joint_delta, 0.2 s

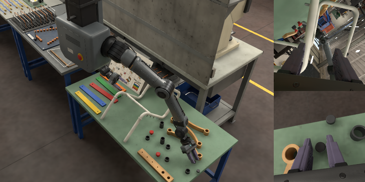R joints 35 55 -119 43 -26 -24 22, 191 -786 38, -9 -70 -71, -99 14 0, 30. L joints 19 32 -70 75 -28 38 -37, 311 -10 144, -1 -99 -15, 69 -12 72, 56. Torso joints 533. Base. Camera -913 -1208 1593, 57 49 -66, 67 -74 3

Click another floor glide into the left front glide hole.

R475468505438510533495500 B500500500
